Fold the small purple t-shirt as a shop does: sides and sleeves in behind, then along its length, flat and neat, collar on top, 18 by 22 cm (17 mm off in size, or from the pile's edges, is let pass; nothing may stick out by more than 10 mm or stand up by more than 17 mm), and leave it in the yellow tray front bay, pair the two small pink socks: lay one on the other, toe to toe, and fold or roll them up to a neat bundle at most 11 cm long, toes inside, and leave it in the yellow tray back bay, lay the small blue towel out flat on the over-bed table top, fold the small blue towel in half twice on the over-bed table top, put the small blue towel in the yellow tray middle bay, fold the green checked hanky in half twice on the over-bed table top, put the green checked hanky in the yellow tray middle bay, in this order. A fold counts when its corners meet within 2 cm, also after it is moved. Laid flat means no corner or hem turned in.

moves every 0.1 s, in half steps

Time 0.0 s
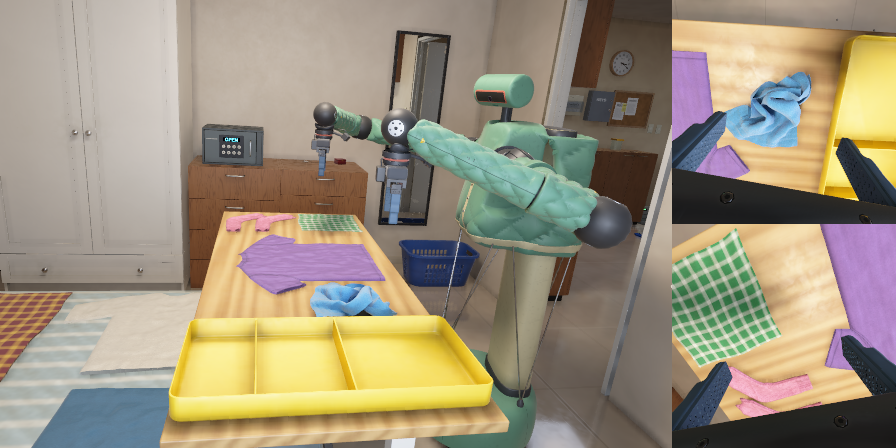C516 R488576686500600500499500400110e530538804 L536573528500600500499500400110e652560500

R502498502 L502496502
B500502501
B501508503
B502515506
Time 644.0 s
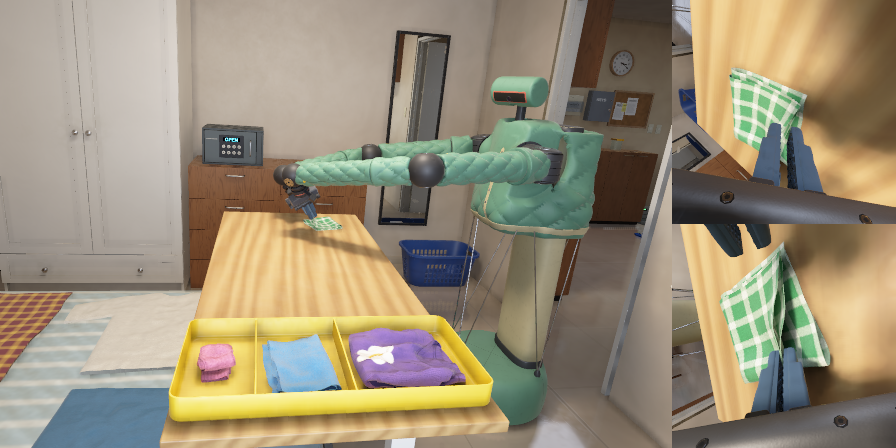C516 R481632722561578488422557476002e545571809 L481623698534583544417549473001e577555621

L486498514496492519500
L486500514497494521500
Re500510466 L490500513497494521500e495500509
L492500515494494519500
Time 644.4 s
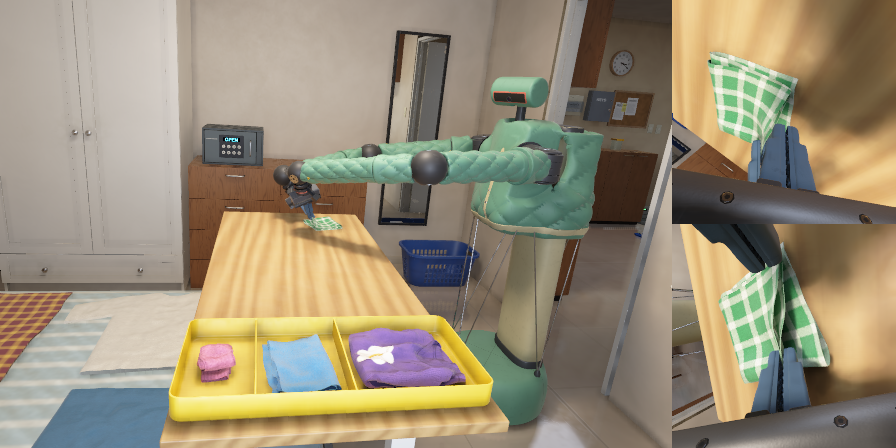C516 R481632722561578488422557476002e545570809 L478624701519588543412535467001e578552618

L492498517494494519500
L494500517494494519500
L496502517493494521500
L500502516492494519500
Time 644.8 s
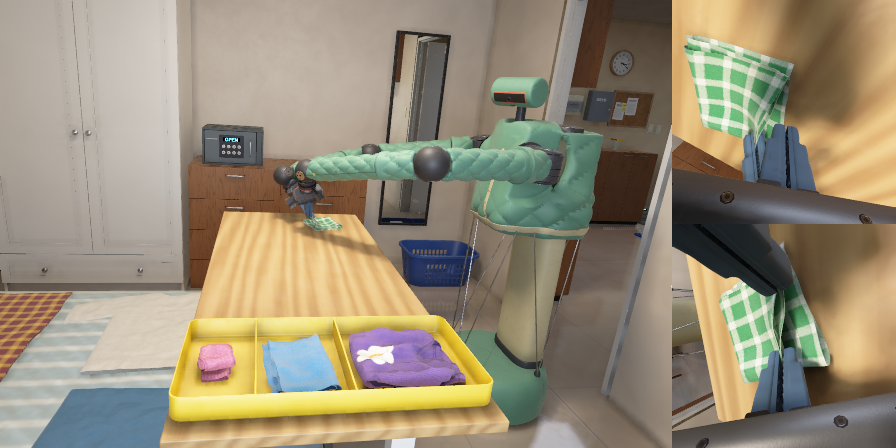C516 R481632722561578488422557476002e545570809 L477625705504592539410520462001e580549616

L500504518492494519500
L500510518492496519500e492494515
L502514518492496519500e488498518
L502518518492496517500e490502517
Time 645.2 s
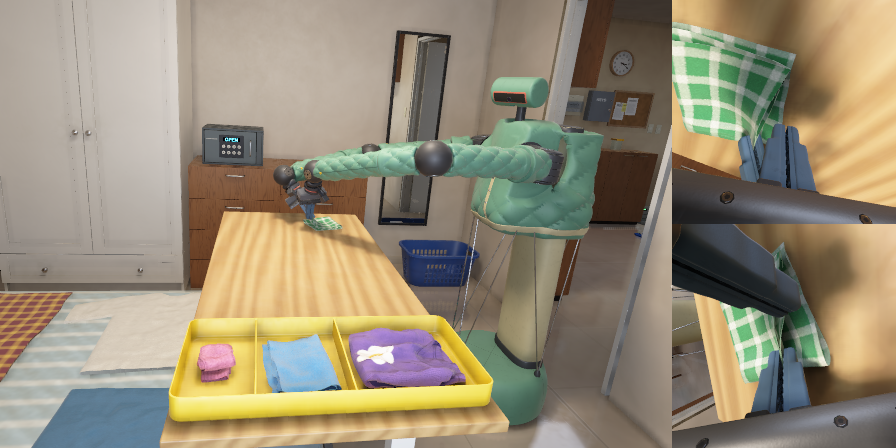C516 R481631722561578488422557476002e545570809 L476628708490594533410505458001e580544615

L502526514494496513500e488512520
L501528508495498507500e488524520
L502522502
L504514500
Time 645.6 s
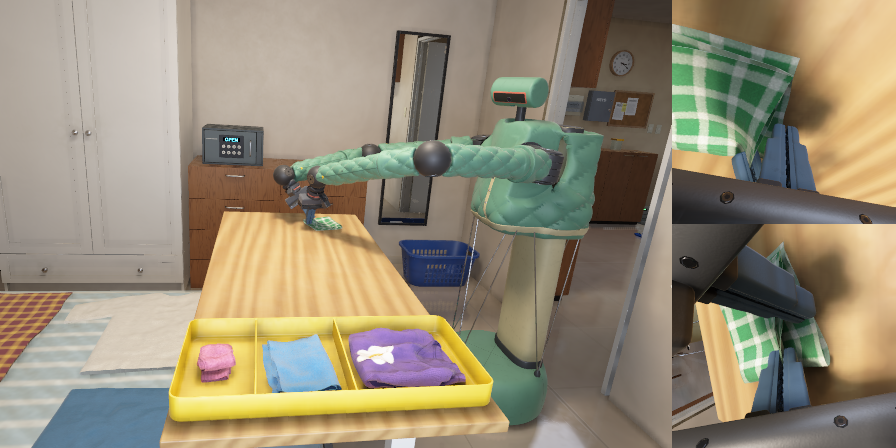C516 R481632722561578488422558476002e545570809 L476634710486594530410500457001e580545616

L502504500
hold
hold
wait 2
L502500502
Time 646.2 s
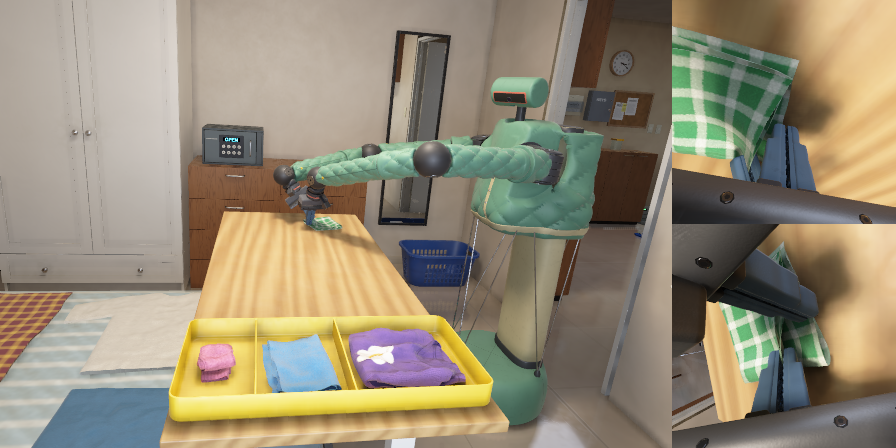C516 R481632722561578488422557476002e545570809 L476635710486594531410500457001e580545616

L502502502
L502502502
L502500500
L502500500
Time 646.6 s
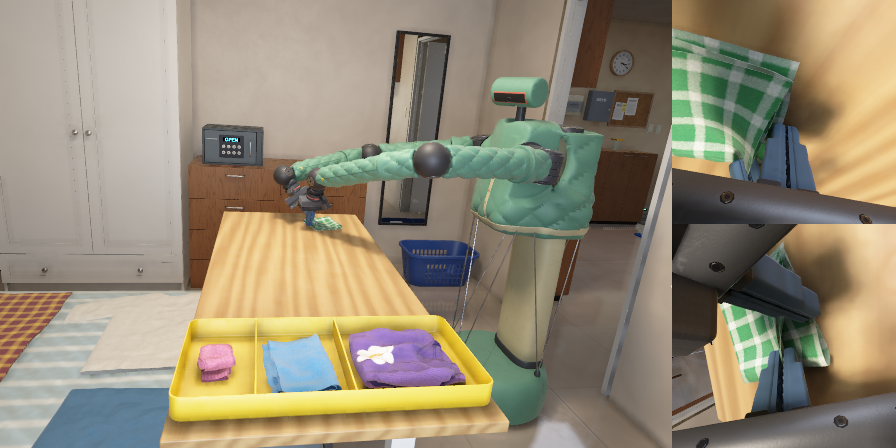C516 R481632722561578488422557476002e545570809 L476636710486594531410500457001e580546616

L502500500
hold
L502498502
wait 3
R500496500500498500500
R500496500500496500500
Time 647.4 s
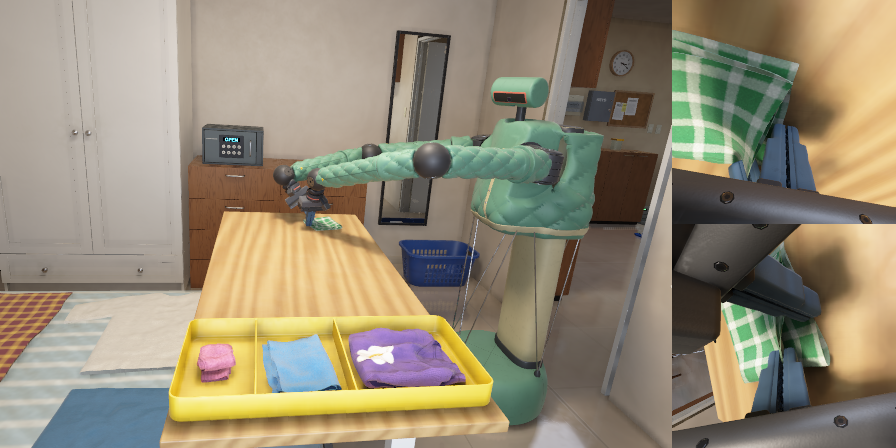C516 R480631722561578488422558476002e545570809 L476636710486594530410500457001e580546616

R498498498500496500500
R496498499500494500500
R496498497500492500500
R498498496500492502500
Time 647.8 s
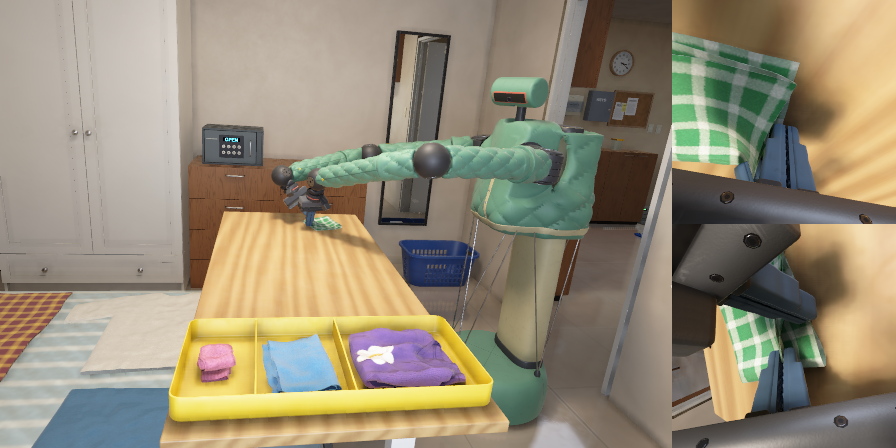C516 R479632721562578491423558472002e545570805 L476636710486594530410500457001e580546616

R496498497500494502500
R496496499500494500500
R498496498500494500500
hold
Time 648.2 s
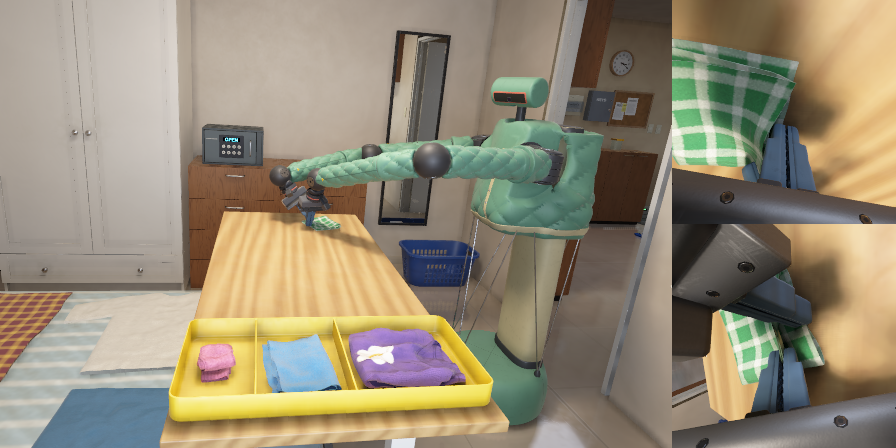C516 R478632720562578494424557469002e545570800 L476636710486594531410500457001e580546616

R502498502500498500500
R502498502
hold
hold
hold
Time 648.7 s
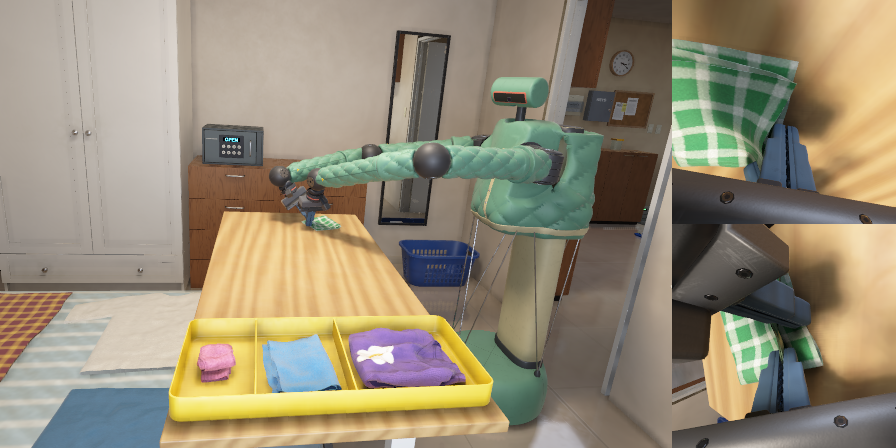C516 R477632720562578495425558468002e545570799 L476636710486594531410500457001e580546616

hold
R504496503
hold
hold
hold
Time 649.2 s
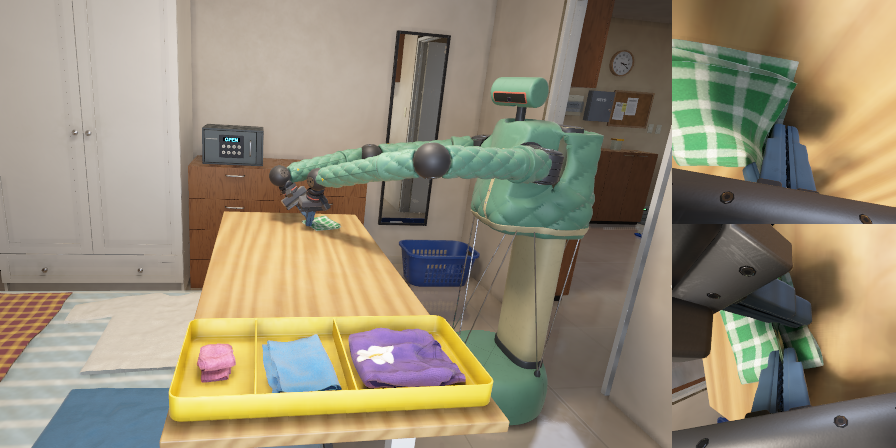C516 R478632720562578495425558468002e545570800 L476636710486594531410500457001e580546616

R502498502500500500518
hold
hold
hold
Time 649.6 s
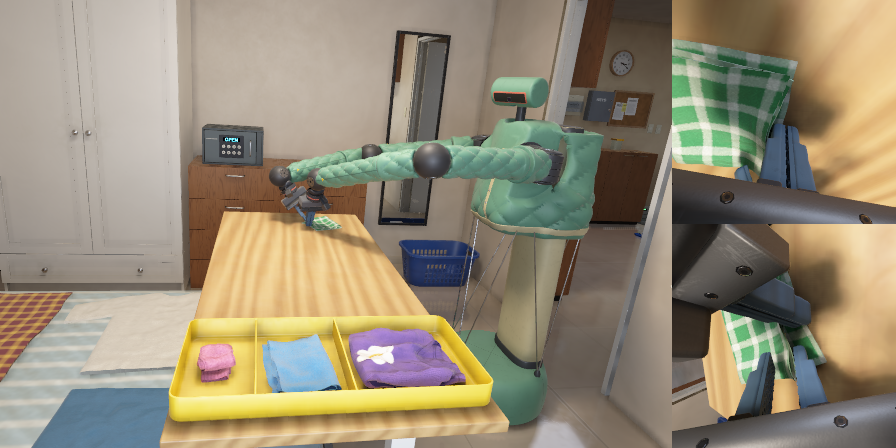C516 R477632720562578495425558468020e545570799 L476636710486594531410500457001e580546616

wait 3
R502494502
R500490502
R496488502
R492484503 L502496500
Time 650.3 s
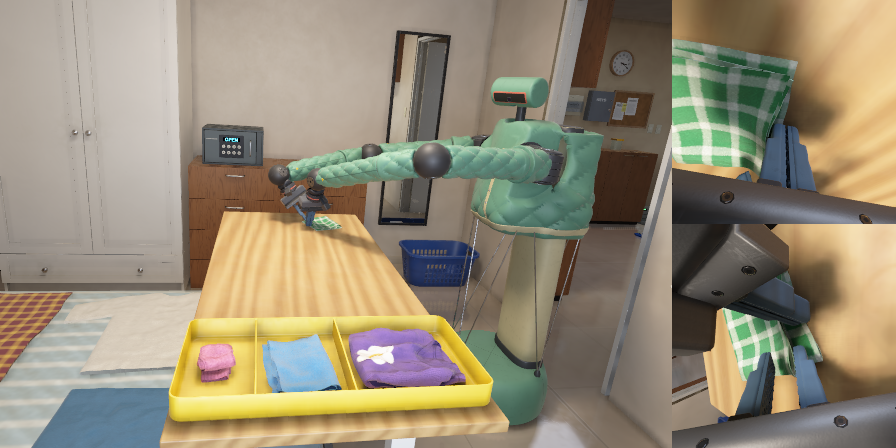C516 R476630720562578495425558468020e545569799 L476636710486594531410500457001e580546616

R490480503 L504492498
R490476503 L503484496
R488474503 L503474494
R488474503 L503466494
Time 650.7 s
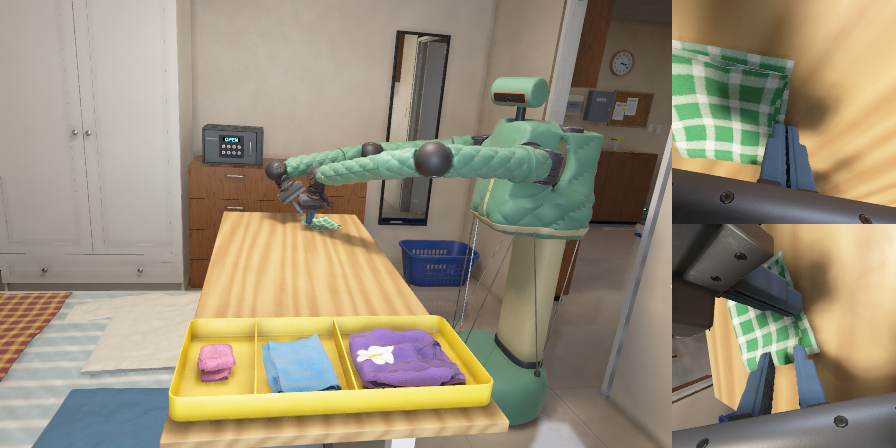C516 R473626721562578495425558468020e545567795 L477633708486594530410500457001e580545615

R491478505 L505464491e499498504
R495484505 L503466494e495498509
R499488504 L501468494e497504506
R500492504 L501478496e495508509
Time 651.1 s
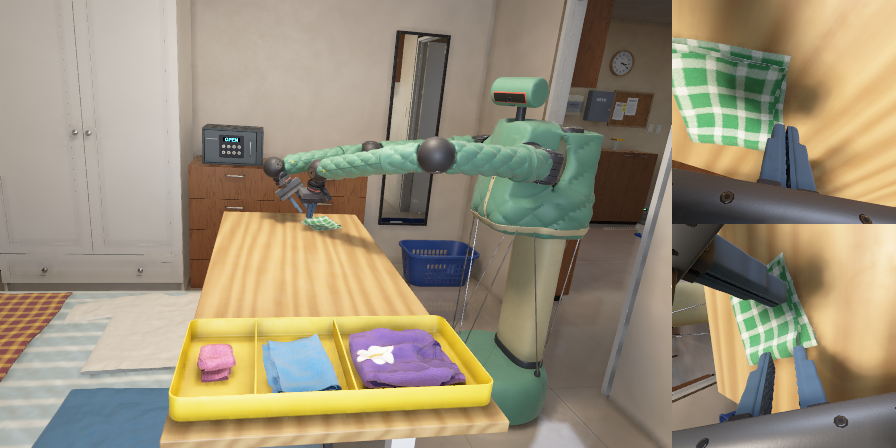C516 R471623721562578495425558468020e545565792 L477626706485594531410500457001e582541613

hold
R504498501 L502496502
hold
hold
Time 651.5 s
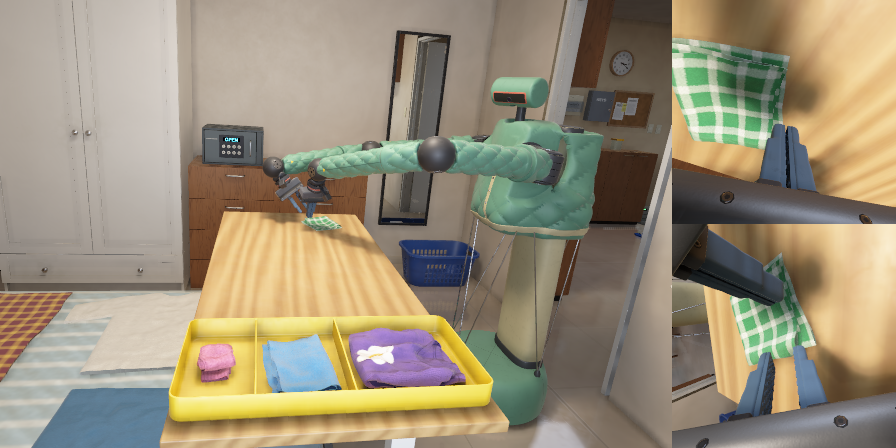C516 R471623721562578495425558468020e545565792 L477626706486594531410500457001e582541613

R505494507498500502522 L504494501500502500529
R505490511499502506500 L506494501498506500500
R502486520497506510500 L506492501496512500500
R503482526494506513500 L508488501496518499500
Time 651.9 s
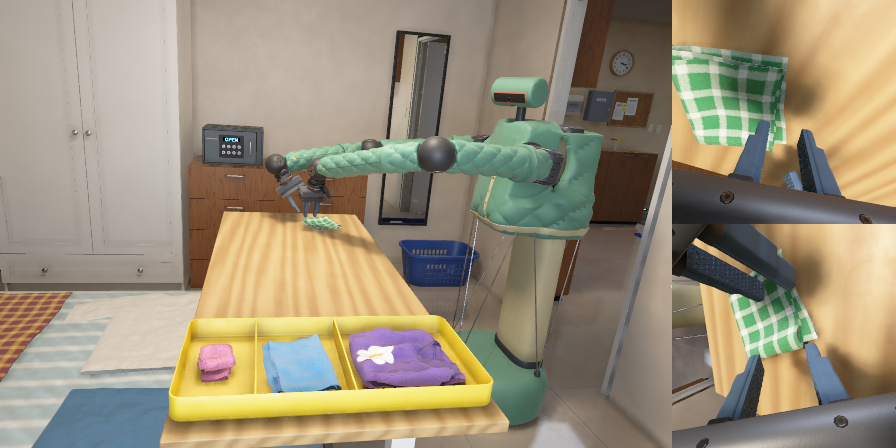C516 R471621724558581492421553469042e544564799 L478625706488595530407500463030e582541613

R506476535492508517500 L512486500494524497500
R513472541491510521500 L514488498492530497500
R518470544491512525500 L514488500490532497500e483510528
R521474542491510525500 L514488502490532499500e482506531
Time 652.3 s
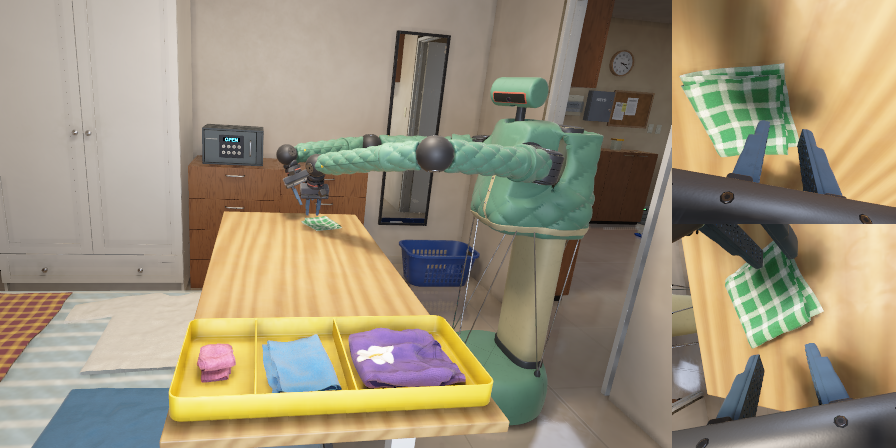C516 R473616732542589483411537472042e545560823 L480623705496597526401500484030e581540614

R527478539491510525500 L516488502490532499500e483506528
R531482538491510525500 L516492500492532499500
R533486536493508525500 L516492500492532499500
R536492532493506525500 L516494500492534501500
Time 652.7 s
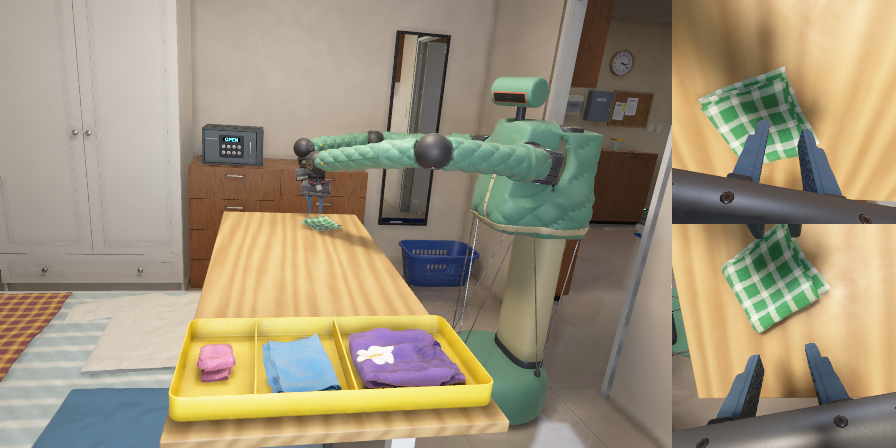C516 R479613740523594476404517477042e551557846 L483622706502598520400500509030e580539617

R542496529493504525500 L516496502492532501500
R550498530493504525500 L517498504492532501500e485508526
R558496531493504525500 L517498508492532503500e485506526
R565498532493504527500 L517498510492534503500e485510526
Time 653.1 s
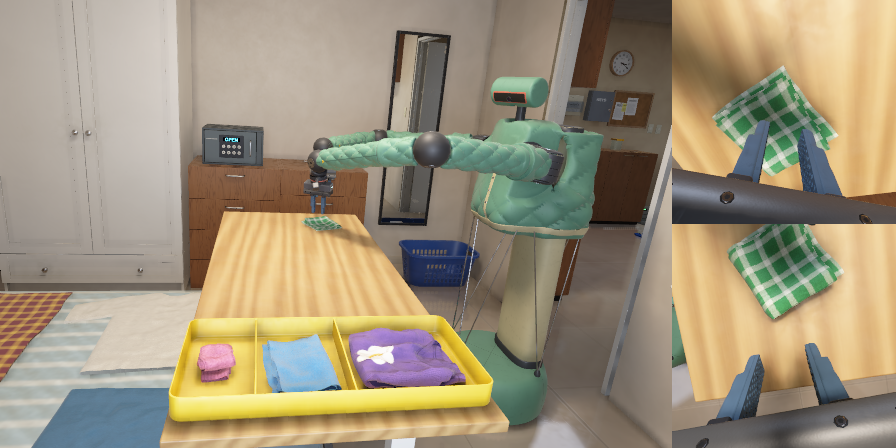C516 R490613747503596471402497480042e559557865 L486622707504599513406500533030e579538619

R568500530495504527500 L518500512494534503500e485510526
R570500528495504523500 L516500514494532503500
R570500526495504521500 L516502518494532503500
R574504525497504521500e539506554 L517506522494532503500
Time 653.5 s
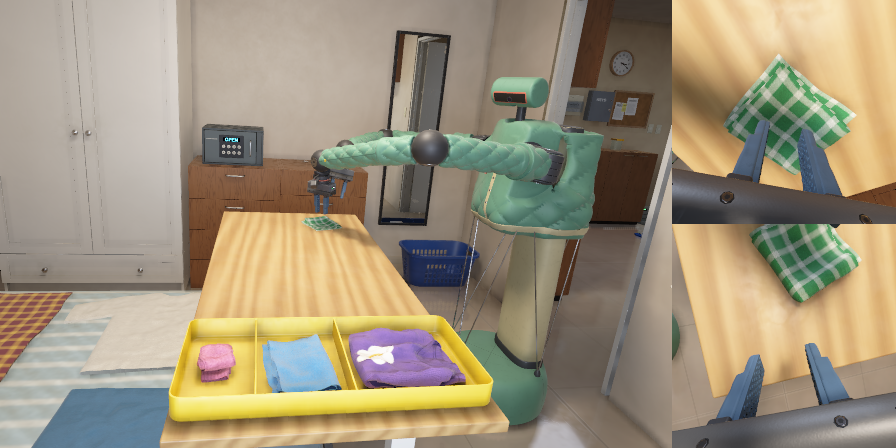C516 R505614753484593467404478483042e570557882 L490623711505600508417500555030e578538622

R575504523497502521500e538504550 L517506526495532505500
R573502521497502521500e535506542 L518506528495534505500
R573504519496502519500 L516508530497532504500
R575506517498500516500 L516508532497532504500
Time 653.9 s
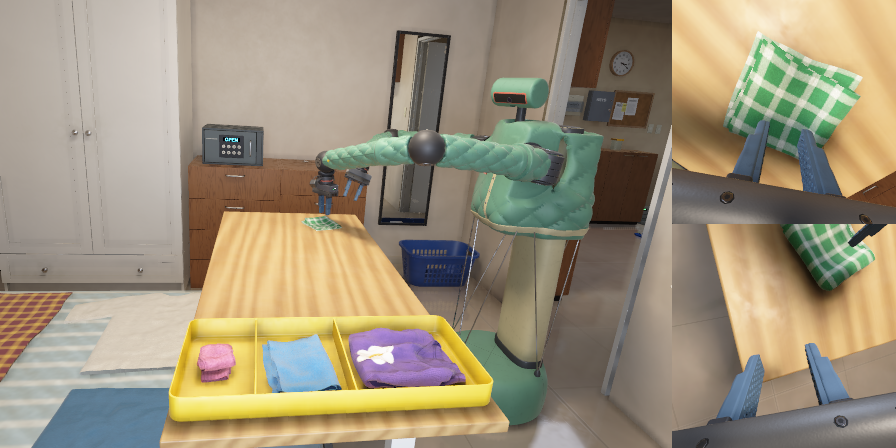C516 R521615758470589465408463485042e580557894 L493625718503600503433500574030e576538625

R575506517498500516500 L518510534497532504500e482510534
R574508515498502516500 L516512534497532504500
R564506512498500514500 L514508531499528504500
R549506508497500510500 L513506525498522502500
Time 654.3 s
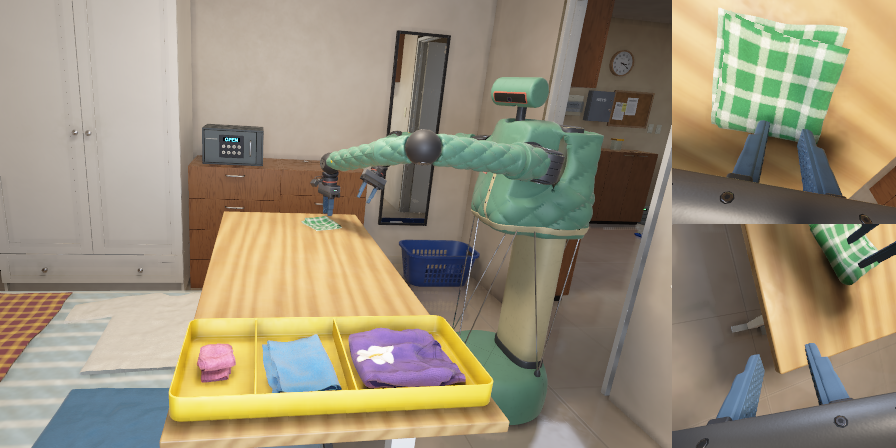C516 R536617761460584464413452486042e588560902 L496627725500600500451500587030e574538630

R535502504499500506500 L510504515498514502500
R520500501500500504500 L505504509500508502500
R510500499
L502498500
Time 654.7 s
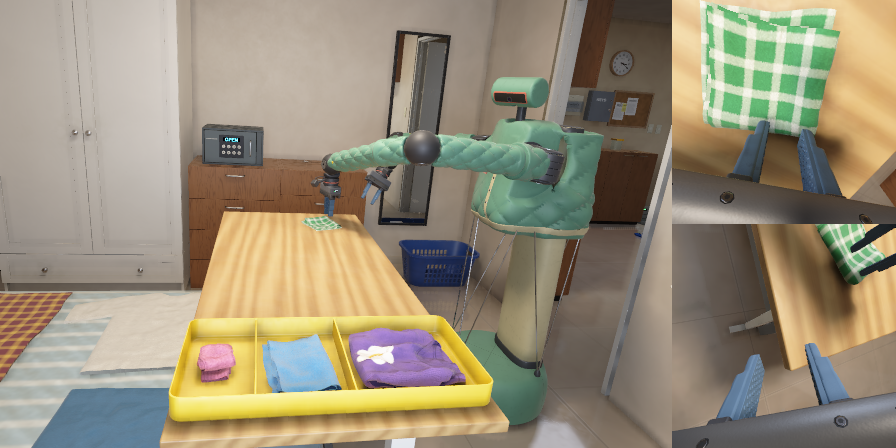C516 R539618762457583464414450487042e590562904 L497629727500600500456500590030e573539631

L504496498500500500500
hold
hold
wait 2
R501498496 L501496496
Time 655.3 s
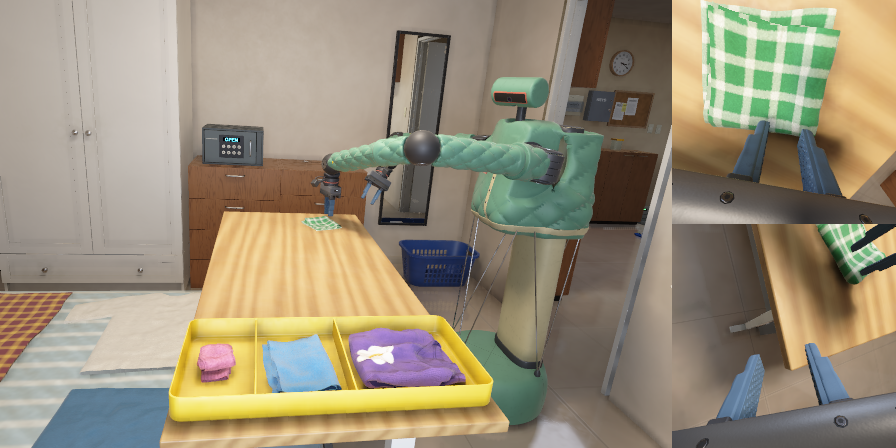C516 R539618762457583464414450487042e590561904 L497628727500600500456500590030e573539631

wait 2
R504496498
hold
L504500500
L504506500
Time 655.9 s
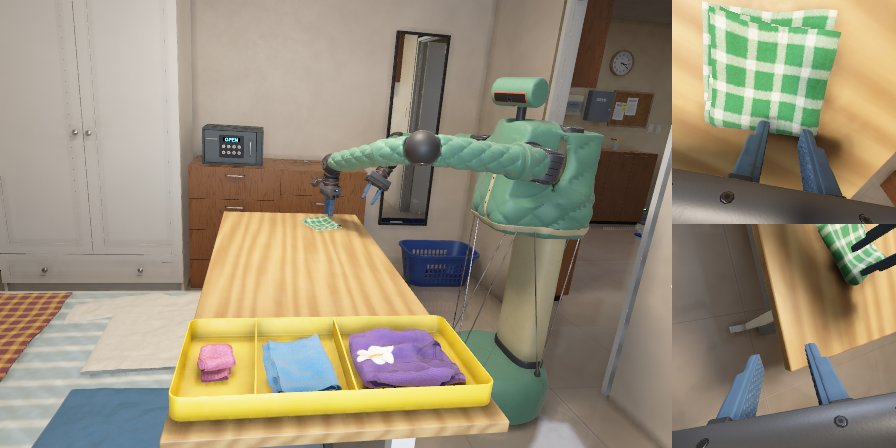C516 R539618762457583464414450487042e590562904 L497628727500600500456500590030e573539631

L502510498
L500508498
L500506498
L500504496
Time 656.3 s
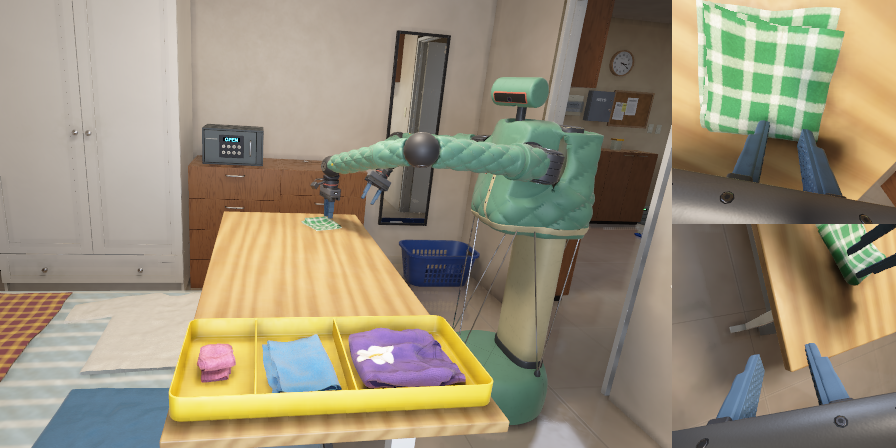C516 R539618762457583464414450487042e589562904 L496631727500600500456500590030e573541631

L498504496
L496502497
L496502497e492510517
L497504494
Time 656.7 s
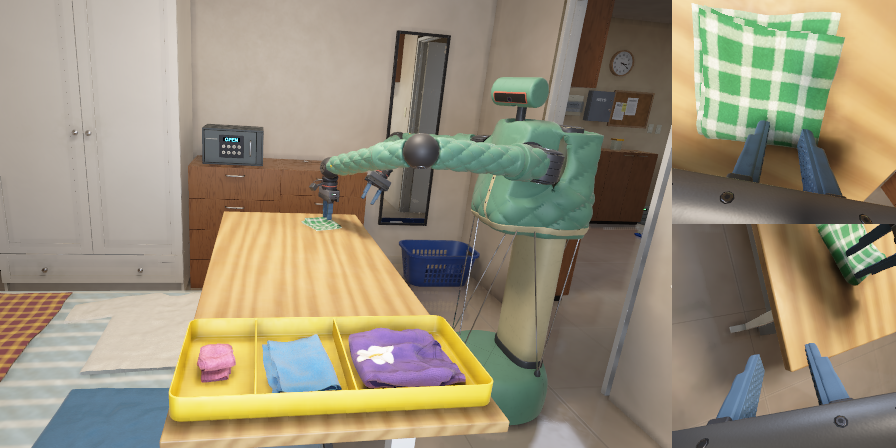C516 R539618762457583464414450487042e590562904 L495632726500600500456500590030e573541632

L497504494
L500506496
L500504498
L500504498
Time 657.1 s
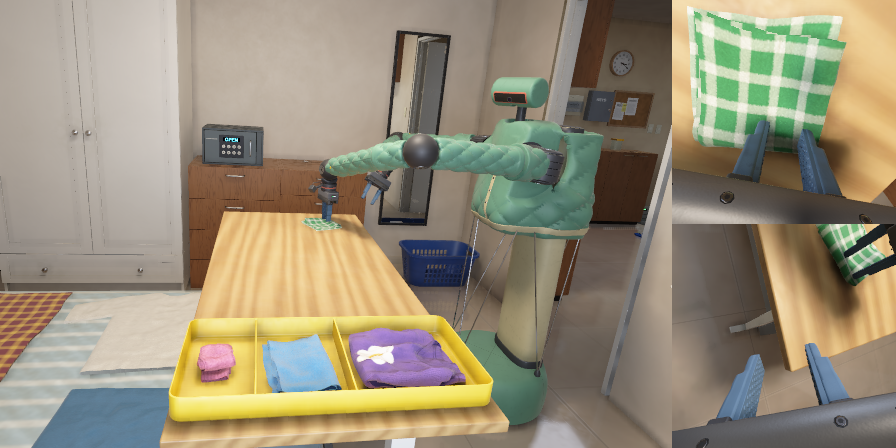C516 R539618762457583464414450487042e590562904 L494634726500600500456500590030e572542632

L502504498
L504504498
L502502498
L502502498
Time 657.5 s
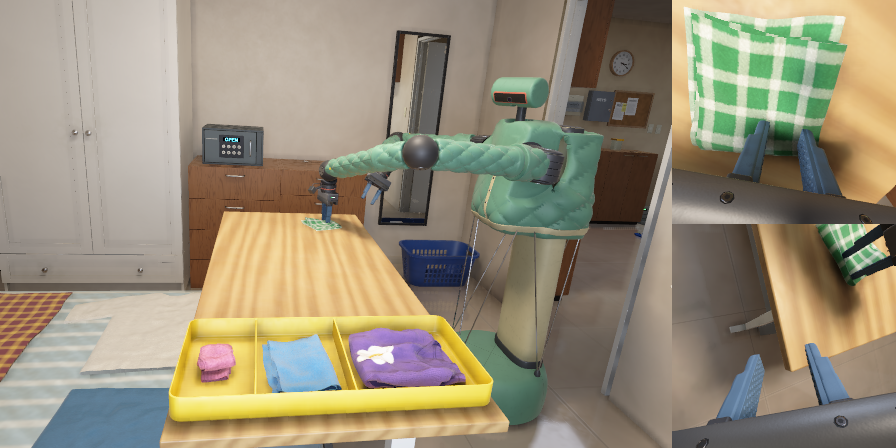C516 R539618762457583464414450487042e590562904 L494635726500600500456500590030e572543632

hold
L504502500
hold
hold
hold
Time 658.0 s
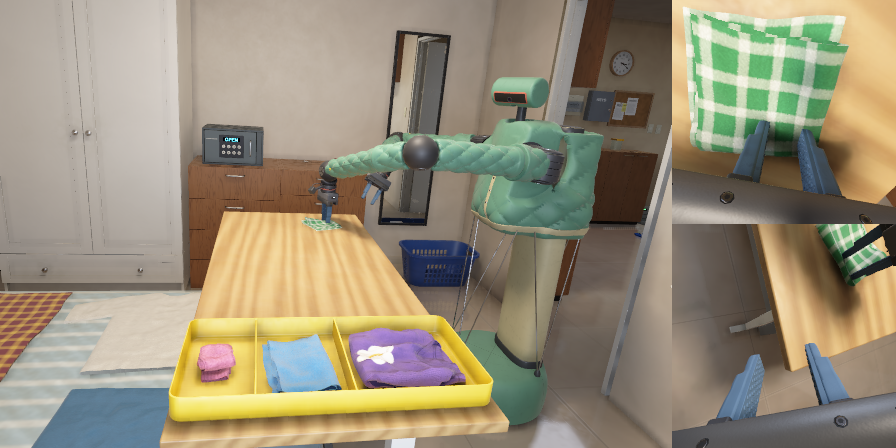C516 R539618762457583464414450487042e589562904 L494636726500600500456500590029e572543632

R495498495500498502460 L502496500500500500490
R487498490502496504460e484496484 L502488500500500500490
R473500479505494507460 L502474498500500500490
R458504471508492513465 L500458496500500500490
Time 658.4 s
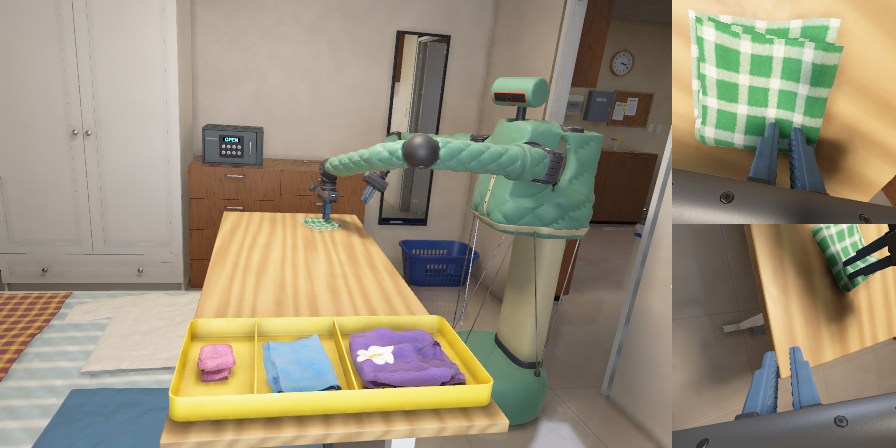C516 R534619759455582464417447482002e587561901 L494632726500600500456500590009e573542632

R442510459508488517500 L485454490500498500488e494488517
R432512452508486519500 L464460482500494500500
R425516447509488521500e446510438 L447470476500492500500
R427520447509490521500 L440486471500492500500
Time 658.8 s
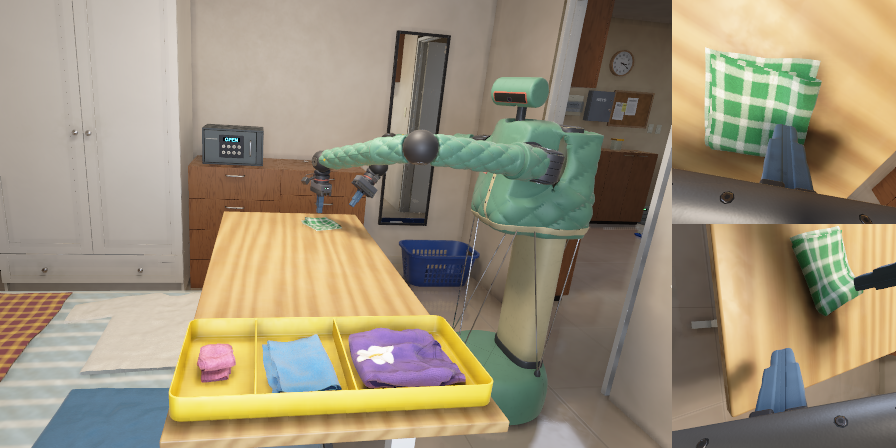C516 R519623749447577465427438471000e577563891 L485625722500600500452500588000e572539633

R429524446506490519500 L438498471500492500500
R433528448504492518500 L440508473500494500500
R444524457504494514500 L451512476500494502500e483528540
R460518467501496512500 L466512482e484526536
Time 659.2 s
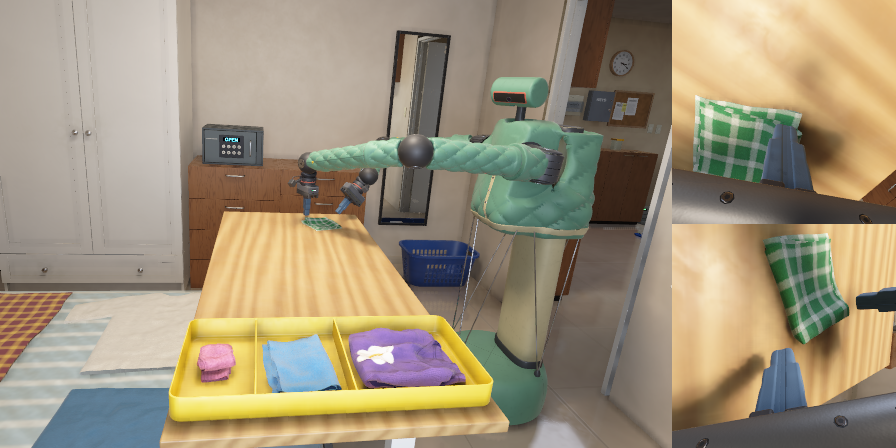C516 R505629739441573465436431465000e569567879 L473628717500600501448500586000e570543638

R475510477501498508500 L478508489498496502500
R486506484500498504500 L489506493
L495502495
R500498496500500502500
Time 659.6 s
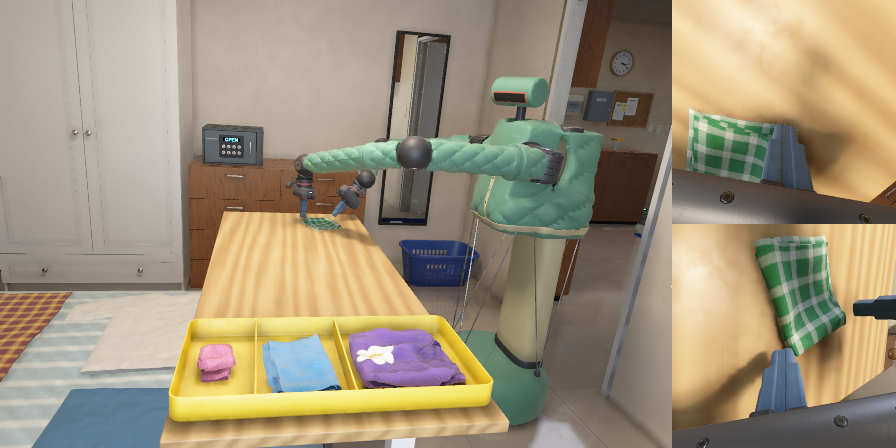C516 R502631736439571464439430464000e566569876 L470629715500600500447500585000e569545640

hold
hold
L499502506507500491500
R500498498 L495510511512500482500
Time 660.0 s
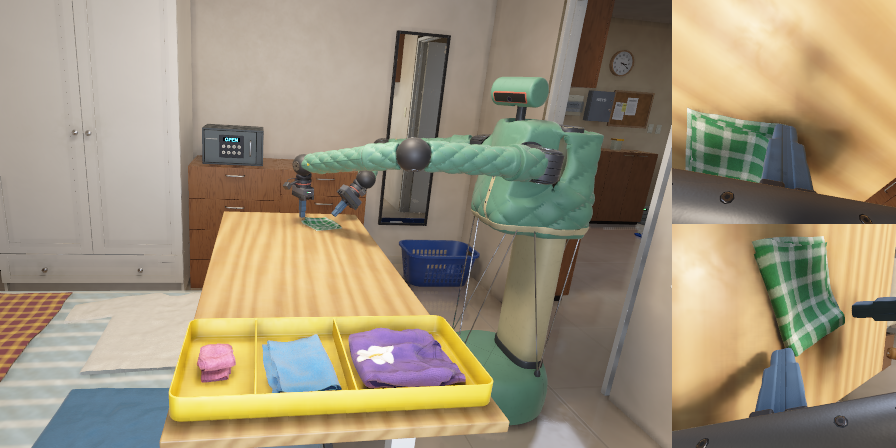C516 R502630736439571464439429464000e566569876 L469630716504600503447500585000e569546641

R498500496 L497516508508500487500
R498500496 L500520502
R497498494 L504514498
R495498493 L504512498500500500500
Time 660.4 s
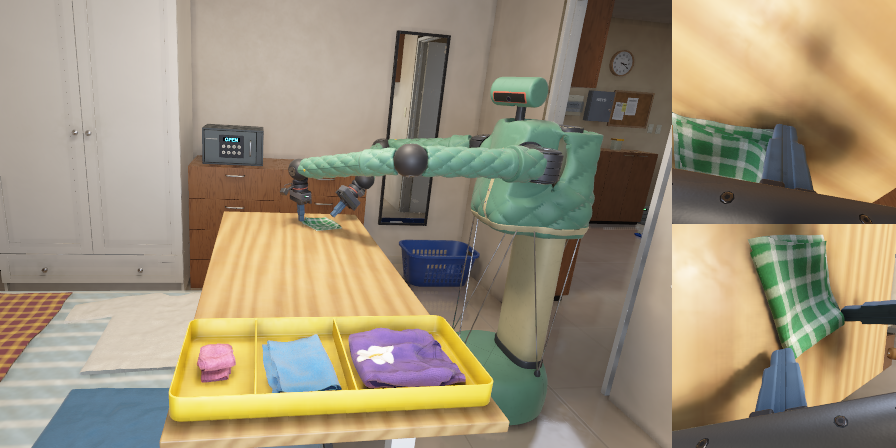C516 R500631735439571464439429464000e566569875 L469634717509599505447500585000e568551644

R495498493 L504508498
R495500495 L502508500
R495500495 L502504500
R495500495e493502489
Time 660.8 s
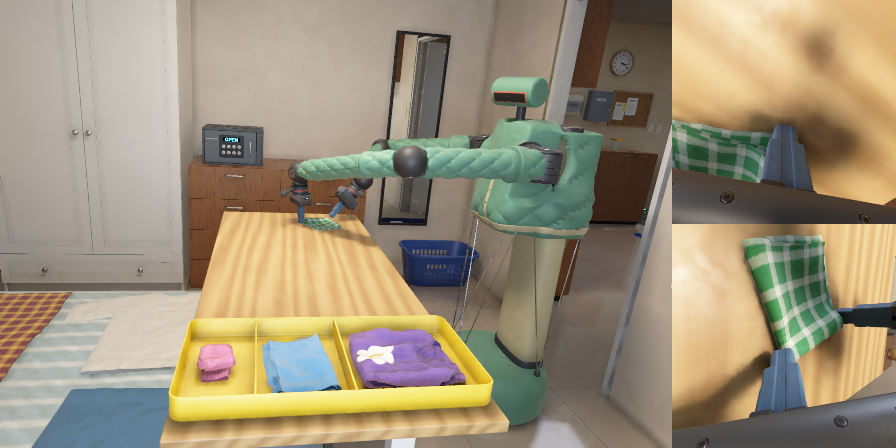C516 R499632734439571464439429464000e565570873 L469636717509599505447500585000e567553645

R498498496e493498489 L504498498e493512523
L504498498
hold
R502498500
L502498498
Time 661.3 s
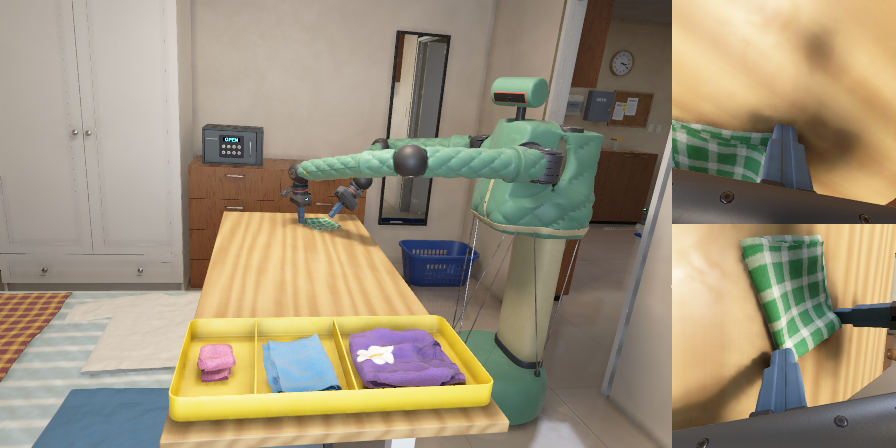C516 R498632734439571464439429464000e565569873 L469637717509599505447500585000e567552645

hold
R502498498
R497500494
R493502491
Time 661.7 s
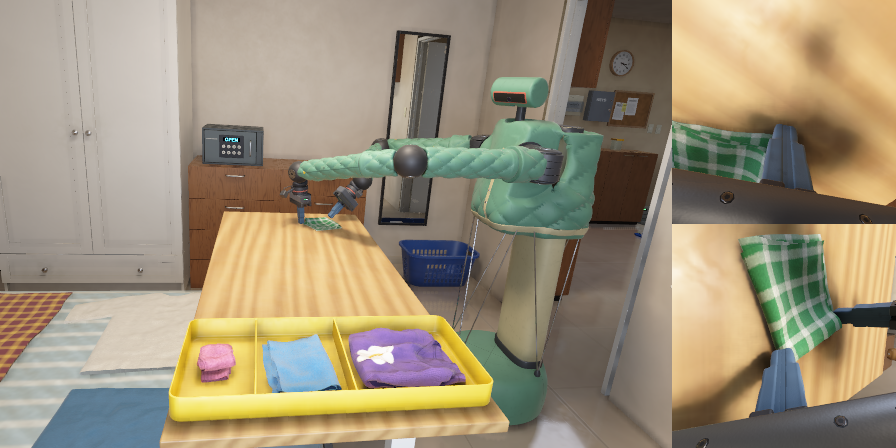C516 R498632734439571464439429464000e564569872 L469637717509599505447500585000e567552645

R491502491500500498500
R491502493501500496500
R493504493505500491500
R495504493510500487500
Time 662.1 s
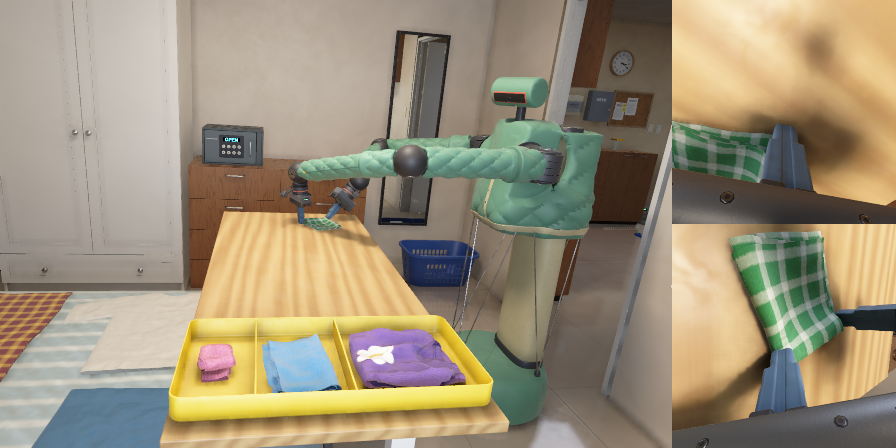C516 R495633732442573465437432463000e563569870 L469637717509599505447500585000e567552645

R497502494514500480500
R500502498515500474500
R502500498517500472500
R502500500517500472500
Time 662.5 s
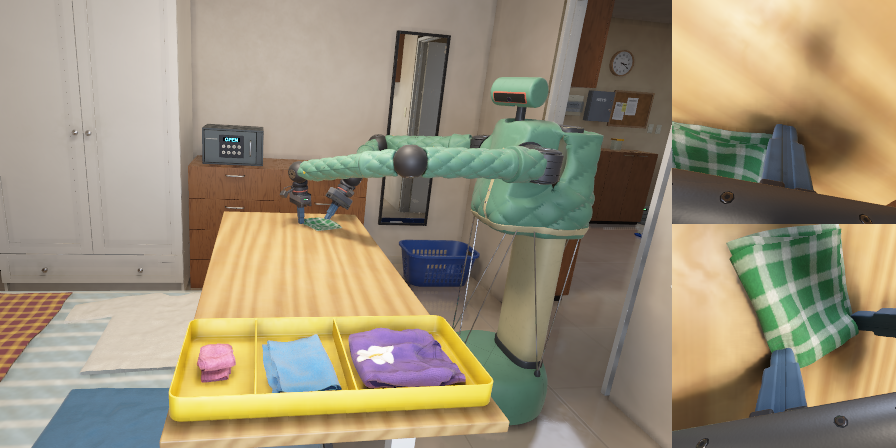C516 R494635732456586474426449457000e559563863 L469637717509599505447500585000e567552645

R504498500517500474500e478482456
R504500501513500478500
R504498498508500487500
R504500500
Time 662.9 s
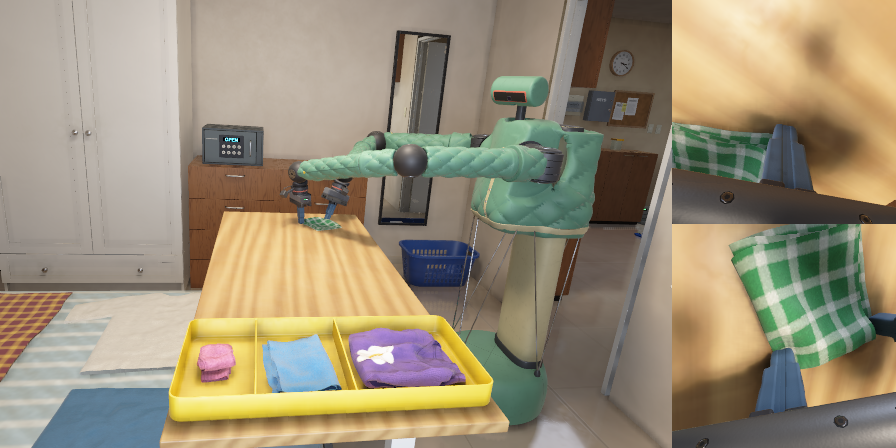C516 R495635732470594482419465453000e556559858 L469637717509599505447500585000e567552645

hold
R502498500
hold
hold
R504494498500500500540 L502492498500500500540
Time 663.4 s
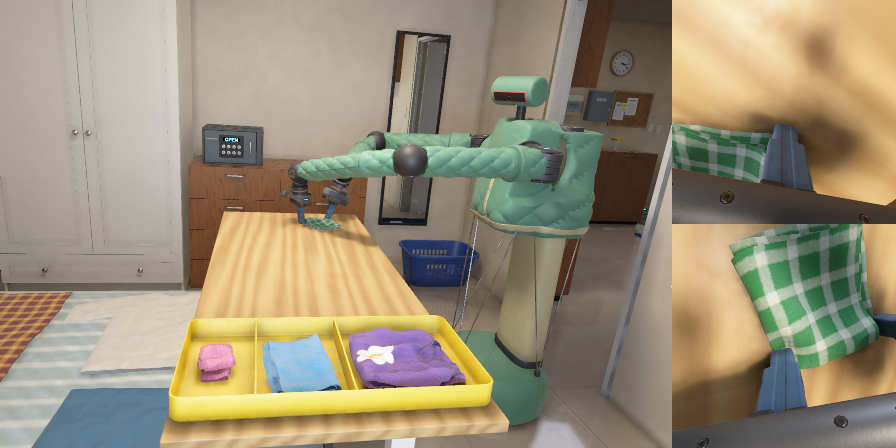C516 R495635732470594483419466452000e556559857 L469637717509599505447500585000e567552645

R504490500500500500540 L500488498500500500540
R506484501500500500540 L498478496500500502540
R508478503500500500535 L497472494500500502540
R513470504 L500464486498500502522
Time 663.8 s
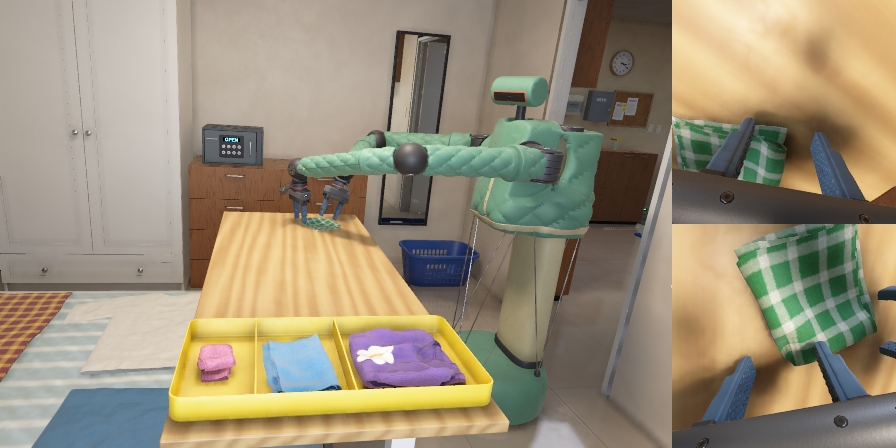C516 R496632733471594482419466453060e556558858 L468632716508600505447500585060e568550644

R515466506500500502500 L505460477
R517464506497500506500 L510462467499500504500
R517466506495500509500e508492515 L513472460499500504500e506492483
R515472506495500509500 L514480464498500502500
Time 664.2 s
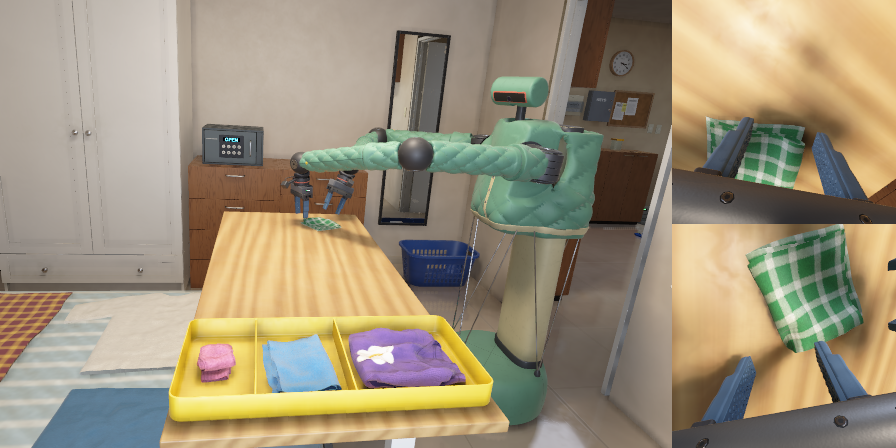C516 R499625734466592480421461453060e558554863 L469626709506600503447500585060e570545638

R513480504497500506500 L512486470498500502500
R508488503499500504500 L510492481
R506492501498500502500 L506496487
L503498494
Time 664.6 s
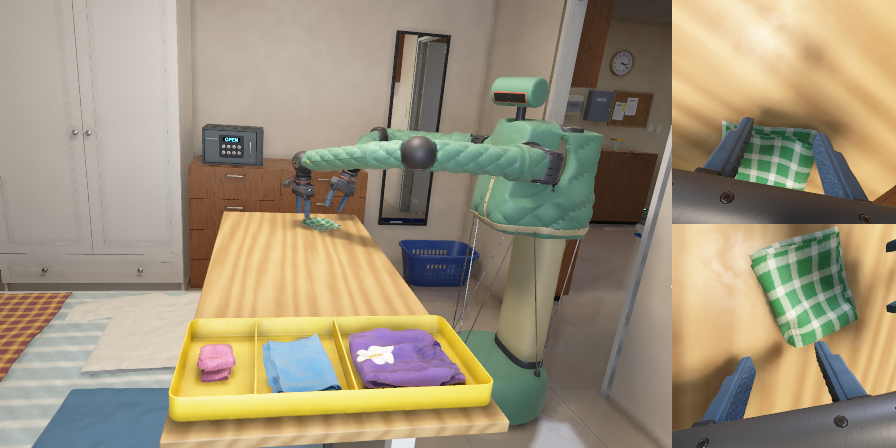C516 R500623735464591479422458454060e559554865 L471625706505600503447500585060e572544634

hold
hold
hold
R502496498502500500460 L502494498500500500480
R501498496502500498460 L500494496
